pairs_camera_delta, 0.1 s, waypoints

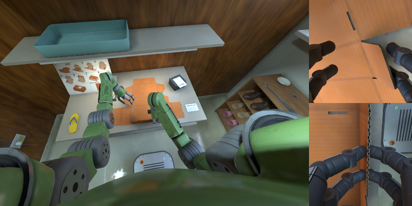R 9 112 761, 0 51 86, 14 85 -51, 0, tips 19 2 143, 18 14 144, -18 14 143, -18 1 143. L -215 -15 855, 39 58 72, -87 -4 50, 67, tips 19 41 146, 18 -41 147, -18 -41 146, -18 42 146. Base. Camera 784, 0 -51 -86

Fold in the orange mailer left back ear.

R: position x=+0 y=+1 z=+1 rotation rx=+0.4 ry=-0.2 rz=-0.4 thumb thumb_x=+0 thumb_y=+14 thumb_z=-8 index index_x=+0 index_y=-30 index_z=-18 middle middle_x=+0 middle_y=-26 middle_z=-14 ring ring_x=+0 ring_y=+26 ring_z=-19 | L: position x=+36 y=-18 z=-9 rotation rx=+1.0 ry=-8.6 rz=-5.2 index index_x=+0 index_y=+0 index_z=+0 middle middle_x=+0 middle_y=+0 middle_z=+0 ring ring_x=+0 ring_y=-4 ring_z=+1 | base forward=+0 left=+0 turn_left=+0.0
